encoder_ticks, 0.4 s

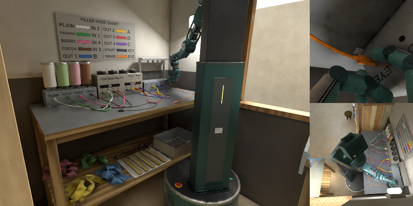R joints -11 32 47 -12 -91 -19, 573 77 52, 41 12 -90, 75 52 42, 35, tips 0 29 106, 21 12 152, -21 12 152. Torso joints 792. Base. Camera -1034 522 298, 95 -17 -25, -17 -99 1
1926,2407,2586,1916,1014,1835,35,0,29,106,21,12,152,-21,12,152,792,0,0,2048

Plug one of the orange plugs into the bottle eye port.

1930,2373,2635,1917,998,1838,35,0,29,106,21,12,152,-20,12,152,792,0,0,2048
